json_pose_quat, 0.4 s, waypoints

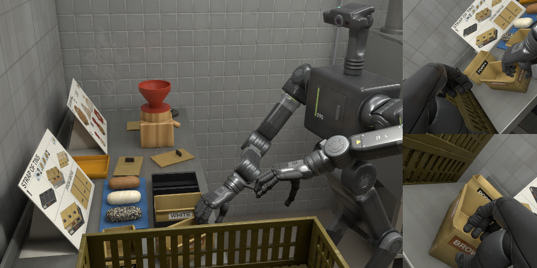R 556 84 74, 34 8 -94, 91 21 35, 30, tips 15 24 125, 21 70 125, 4 69 125, -12 70 121, -28 72 109. L 434 250 258, 31 -10 -95, -80 51 -32, 71, tips 15 -4 125, 21 -90 126, 4 -90 125, -12 -91 122, -27 -92 108. Base. Camera 1010 1111 900, -35 -84 -41, -93 38 1
{"right": {"position": [0.556, 0.084, 0.074], "rotation": [0.108, 0.612, 0.771, 0.140], "gripper": 0.030, "thumb": [0.015, 0.024, 0.125], "index": [0.021, 0.070, 0.125], "middle": [0.004, 0.069, 0.125], "ring": [-0.012, 0.070, 0.121], "little": [-0.028, 0.072, 0.109]}, "left": {"position": [0.434, 0.250, 0.258], "rotation": [0.112, -0.480, 0.862, -0.121], "gripper": 0.071, "thumb": [0.015, -0.004, 0.125], "index": [0.021, -0.090, 0.126], "middle": [0.004, -0.090, 0.125], "ring": [-0.012, -0.091, 0.122], "little": [-0.027, -0.092, 0.108]}, "base": [0.000, 0.000, 0.000]}

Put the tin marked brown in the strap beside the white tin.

{"right": {"gripper": 0.019, "thumb": [0.015, 0.031, 0.125], "index": [0.021, 0.065, 0.125], "middle": [0.004, 0.064, 0.125], "ring": [-0.012, 0.066, 0.121], "little": [-0.028, 0.067, 0.109]}, "left": {"ring": [-0.013, -0.091, 0.122], "little": [-0.027, -0.093, 0.108]}}
